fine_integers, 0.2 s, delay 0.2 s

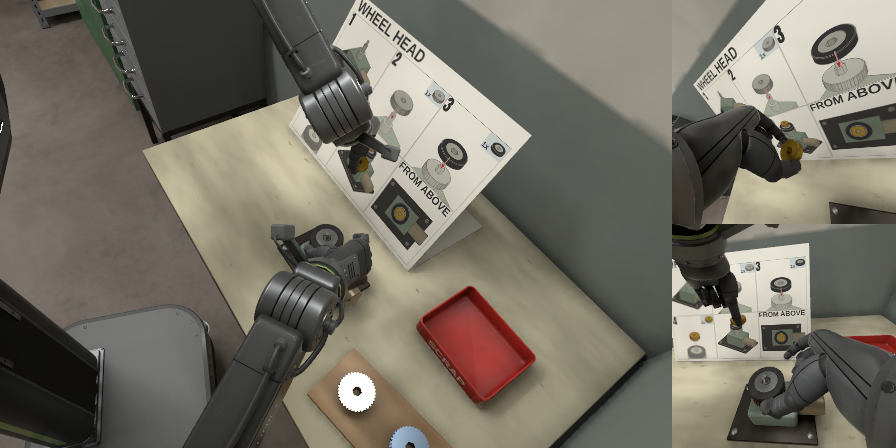R 502 -64 920, -5 71 -70, 100 7 0, 43, tips 12 1 104, 13 78 105, 5 37 62, -8 34 55, -18 33 50. L 574 63 954, 0 0 -100, -64 -77 0, 15, tips 14 -20 104, 13 -57 105, 6 -37 53, -8 -36 47, -18 -35 43. Base. Camera 374 -377 1458, 21 53 -82, 96 -25 9
50215,-6431,92019,-16888,-18070,-7026,4349,1234,111,10436,1271,7762,10489,497,3680,6227,-842,3371,5527,-1804,3314,5005,57397,6262,95374,29539,-10656,64,1452,1367,-2018,10431,1317,-5710,10484,581,-3749,5275,-816,-3554,4713,-1815,-3487,4309,0,0,0

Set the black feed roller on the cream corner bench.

50079,-4191,89777,-16896,-18078,-7036,4273,1232,127,10439,1266,7760,10492,496,3678,6157,-849,3374,5454,-1748,3316,4927,57389,6260,95395,29534,-10654,67,42,1367,-3618,9931,1530,-4111,9976,583,-3754,5273,-826,-3492,4735,-1787,-3489,4311,0,-13,-1
